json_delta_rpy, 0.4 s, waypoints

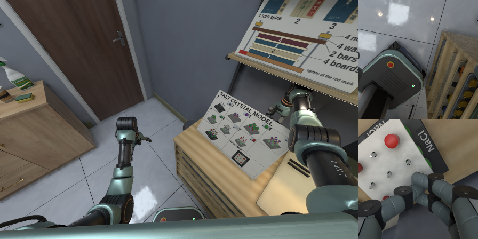R 580 -588 891, 0 0 -100, 99 14 0, 0, tips 0 -2 143, 12 0 145, -12 0 145. L 475 213 805, 0 0 -100, 73 -68 0, 126, tips 0 75 145, 12 -74 147, -12 -74 147. Base. Camera 131 -5 1459, 65 -3 -76, -4 -100 0

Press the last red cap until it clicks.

{"right": {"position": {"x": 0.0, "y": 0.0, "z": 4.0}, "rotation": {"roll": 0.0, "pitch": -0.3, "yaw": 0.6}, "grip": 0.06, "thumb": {"thumb_x": 0.0, "thumb_y": -12.6, "thumb_z": 2.4}, "index": {"index_x": 0.0, "index_y": 13.3, "index_z": 1.4}, "middle": {"middle_x": 0.0, "middle_y": 13.4, "middle_z": 1.4}}, "left": {"position": {"x": -0.4, "y": -0.1, "z": -0.2}, "rotation": {"roll": -0.1, "pitch": 0.0, "yaw": 0.0}}, "base": {"forward": 0.2, "left": 0.1, "turn_left": 0.0}}
